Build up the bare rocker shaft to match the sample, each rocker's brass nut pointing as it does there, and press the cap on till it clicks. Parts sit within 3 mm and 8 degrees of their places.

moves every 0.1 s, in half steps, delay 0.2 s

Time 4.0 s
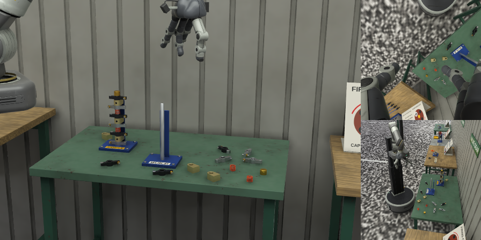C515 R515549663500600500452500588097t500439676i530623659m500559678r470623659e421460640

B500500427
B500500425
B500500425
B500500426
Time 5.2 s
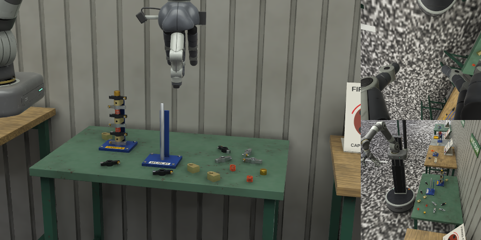C515 R507549572500600500507500600097t500439676i530623659m500559678r470623659e415460602

B511500501
B522500501
B532500501
B540500501
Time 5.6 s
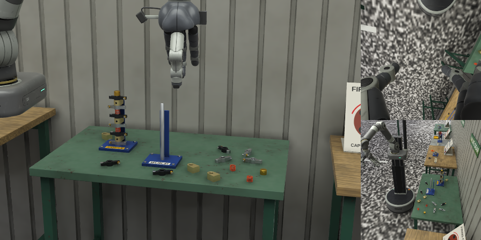C515 R511549571500600500508500600097t500439676i530623659m500559678r470623659e419460601

B548500501
B555500501
B560500501
B564500501
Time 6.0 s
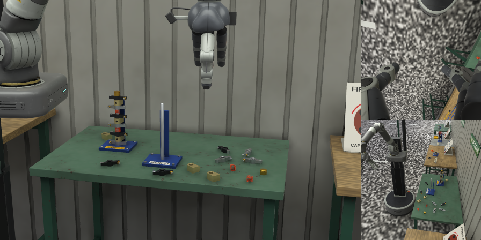C515 R528549570500600500507500600097t500439676i530623659m500559678r470623659e434460600

B567500501
B567500502
B566500502
B563500501
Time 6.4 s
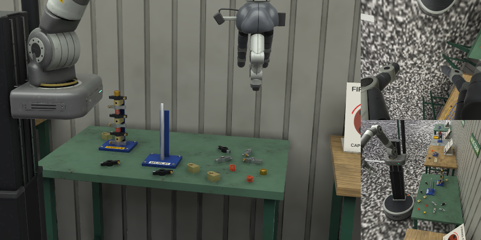C515 R557549568500600500507500600097t500439676i530623659m500559678r470623659e462460598

B559500501
B553500501
B546500501
B538500501
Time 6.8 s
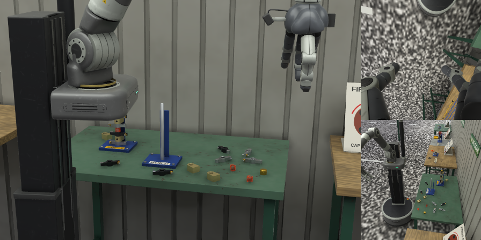C515 R585549567500600500507500600097t500439676i530623659m500559678r470623659e490460597

R497498500 B528500501
B518500500
B508500500
B502500503
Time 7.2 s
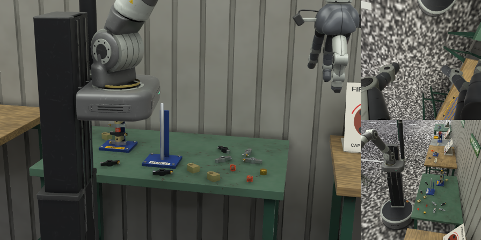C515 R601549567500600500506500600097t500439676i530623659m500559678r470623659e507460596

B500500509
B500500518
B500500527
R501500504 B500500535
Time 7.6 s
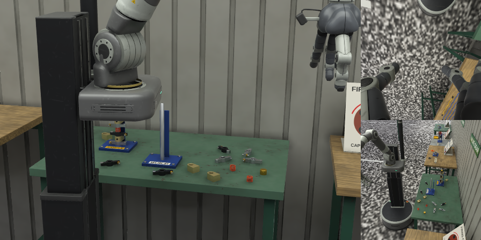C515 R602549569500600500505500600097t500439676i530623659m500559678r470623659e510460596

B499500542
R500500503500498500500 B499500549
B500500555
B501500561
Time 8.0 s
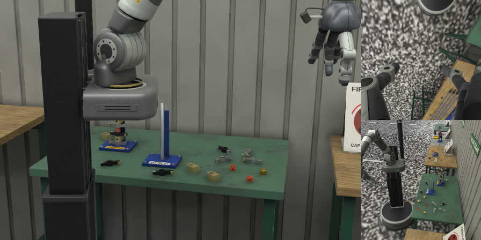C515 R608549588500600500493500600097t500439676i530623659m500559678r470623659e512460603

B500500566
B500500571
R499498501 B500500575
B500500578
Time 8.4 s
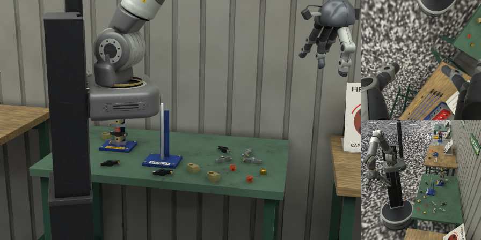C515 R612549619500600500473500596097t500439676i530623659m500559678r470623659e515460614

B500500580
B500500581
B500500581
B500500580
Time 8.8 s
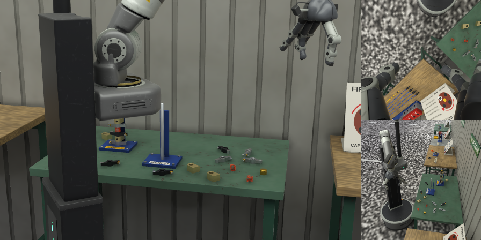C515 R607549663500600500448500585097t500439676i530623659m500559678r470623659e515460635

B500500579
B500500577
B500500574
B500500570
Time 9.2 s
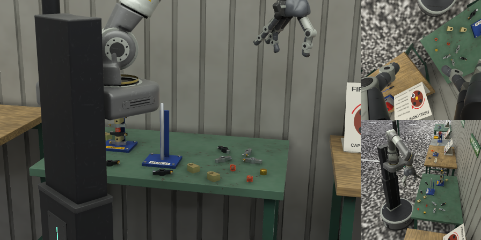C515 R596549696500600500431500572097t500439676i530623659m500559678r470623659e512460646

B500500566
B500500561
B500500555
B500500548
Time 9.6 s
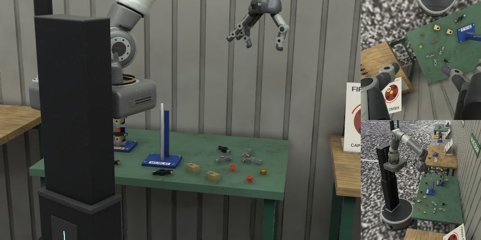C515 R577549725500600500417500556097t500439676i530623659m500559678r470623659e506460660

R501500499 B500500541
B500500533
R501500499 B500500525
R503500497 B500500517
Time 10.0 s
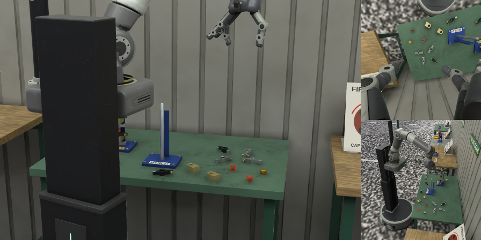C515 R562549742500600500410500544097t500439676i530623659m500559678r470623659e500460668

B500500509
hold
hold
hold
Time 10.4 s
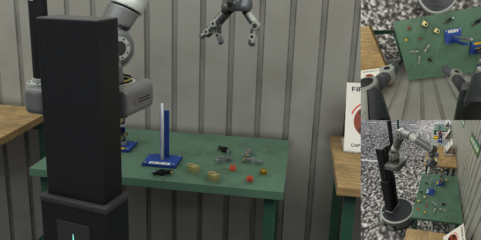C515 R557549747500600500408500540097t500439676i530623659m500559678r470623659e498460670

hold
R500504500
R500510500e500510500
R500516500e500518500
R500520500e500524500
R500526500e500528500
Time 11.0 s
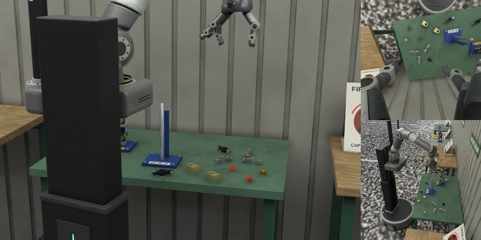C515 R557550747500600500408500540097t500439676i530623659m500559678r470623659e498460670

R500534500e500534500
R500540500e500538500
R499546501e500540500
R499550501e501542501
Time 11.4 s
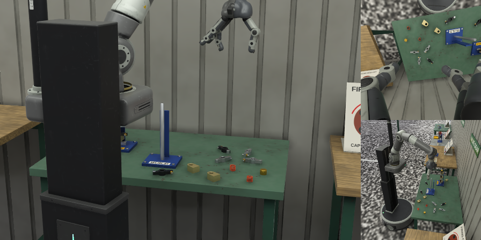C515 R557556747500600500408500540097t500439676i530623659m500559678r470623659e498467670

R500548500e501542501
R500540500e500540500
R500540500e500540500
R500540500e500540500
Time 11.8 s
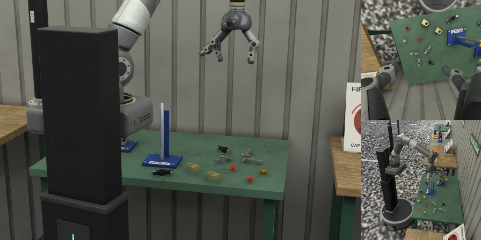C515 R557567747500600500408500540097t500439676i530623659m500559678r470623659e498476671

R500540500e500540500
R500536500e499540499
R500538500e500540500
R500538500e500540500
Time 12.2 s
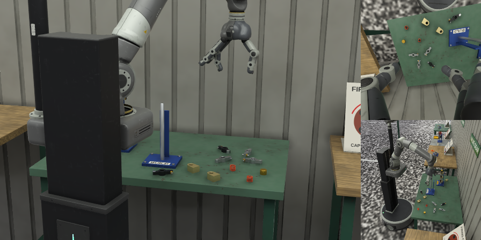C515 R557577747500600500408500540097t500439676i530623659m500559678r470623659e498487670

R500542500e500540500
R500540500e500540500
R500538500e500540500
R500540500e500540500
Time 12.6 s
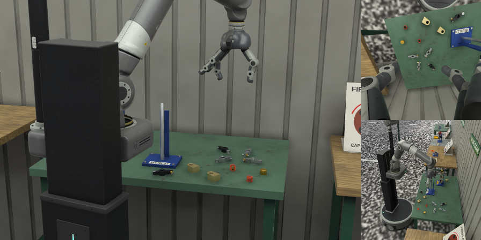C515 R557585747500600500408500540097t500439676i530623659m500559678r470623659e498494670

R500540500e500540500
R500540500e500540500
R500538500e500540500
R500538500e500540500
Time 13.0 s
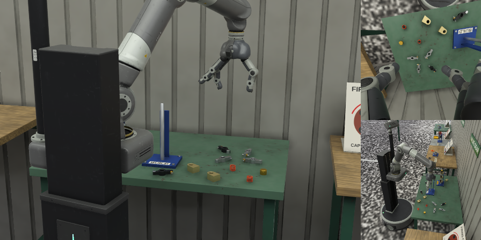C515 R557594747500600500408500540097t500439676i530623659m500559678r470623659e498503670

R500542500e500540500
R500542500e500540500
R500540500e500540500
R500538500e500540500
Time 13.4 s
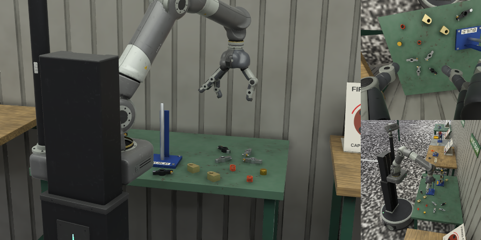C515 R557602747500600500408500540097t500439676i530623659m500559678r470623659e498512670

R500538500e500540500
R500540500e500540500
R500540500e500540500
R500540500e500540500
